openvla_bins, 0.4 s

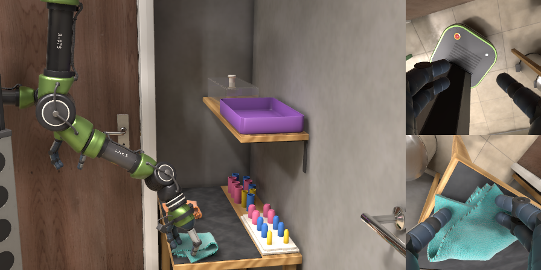R -54 334 1566, 7 87 48, -73 -28 62, 51, tips 0 -35 145, 12 34 147, -12 34 147. L -448 100 1764, 0 97 25, 98 5 -18, 56, tips 0 37 145, 12 -36 147, -12 -36 146. Base. Camera 1480, 0 -97 -24

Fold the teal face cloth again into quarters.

128 134 129 129 129 128 104 128 128 128 128 128 128 128 128 128 128 128 128 128 128 128 112 128 128 128 128 128 128 128 128 128 128 128 128
